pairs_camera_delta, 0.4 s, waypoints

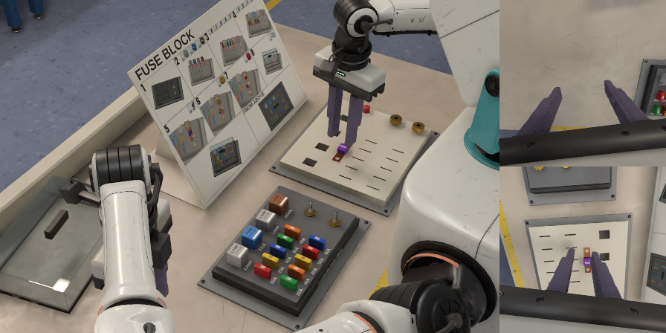R 179 -63 1395, 0 75 66, -73 -45 51, 31. L -144 201 992, 1 75 66, 33 -63 70, 80. Base. Camera 953, 0 -75 -66

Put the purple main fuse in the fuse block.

R: position x=+9 y=-9 z=+41 rotation rx=+0.1 ry=-8.4 rz=-7.9 | L: position x=+0 y=+0 z=+0 | base forward=+0 left=+0 turn_left=+0.0
